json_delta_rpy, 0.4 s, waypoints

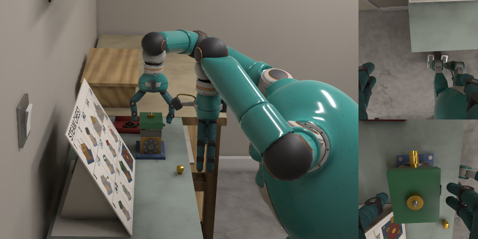R 473 -156 116, -1 -1 -100, -99 -11 1, 90, tips 0 -56 145, 12 51 147, -12 51 147. L 316 310 220, 0 -1 -100, 0 -100 1, 126, tips 0 75 145, 12 -74 147, -12 -74 147. Camera 350 1574 792, 2 -93 -36, -100 -4 4

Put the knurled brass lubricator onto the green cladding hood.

{"right": {"position": {"x": 0.4, "y": 0.7, "z": 6.1}, "rotation": {"roll": 0.0, "pitch": -0.3, "yaw": 0.1}, "grip": 0.72, "thumb": {"thumb_x": 0.0, "thumb_y": 0.8, "thumb_z": -0.1}, "index": {"index_x": 0.0, "index_y": 2.3, "index_z": -0.2}, "middle": {"middle_x": 0.0, "middle_y": 2.3, "middle_z": -0.3}}, "left": {"position": {"x": 0.0, "y": 0.1, "z": 0.0}, "rotation": {"roll": 0.4, "pitch": 0.1, "yaw": 0.0}}}
